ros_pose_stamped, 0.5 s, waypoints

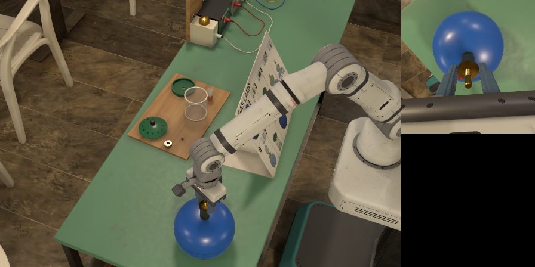R 485 442 188, 0 0 -100, 89 -46 0, 35. Base. Camera 227 1174 1414, 23 -60 -76, -93 -37 1
pose: {position: {x: 0.4854, y: 0.4423, z: 0.1877}, orientation: {x: -0.854, y: -0.520, z: 0.000, w: 0.000}}
gripper: {position: 0.0350}
base: {forward: 0.0000, left: 0.0000, turn_left: 0.000}

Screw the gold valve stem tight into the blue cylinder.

pose: {position: {x: 0.4855, y: 0.4425, z: 0.1894}, orientation: {x: -0.843, y: -0.538, z: 0.000, w: -0.004}}
gripper: {position: 0.0460}
base: {forward: -0.0001, left: 0.0000, turn_left: 0.000}
